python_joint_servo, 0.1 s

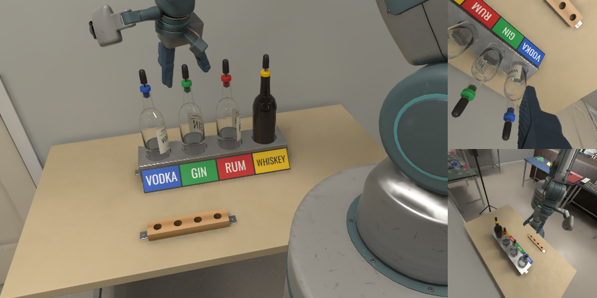R joints -27 28 113 -1 19 6, 545 263 370, 31 15 -94, -38 93 3, 81. Torso joints 364. Base. Camera -203 285 717, 79 -14 -60, -21 -98 -5
arm.servo_j([-0.476, 0.485, 1.975, -0.018, 0.330, 0.110])
arm.gripper.move(0.081)
torso.move(0.364)
base.move(0.000, 0.000, 0.000)

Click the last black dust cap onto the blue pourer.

arm.servo_j([-0.473, 0.468, 2.001, -0.005, 0.328, 0.095])
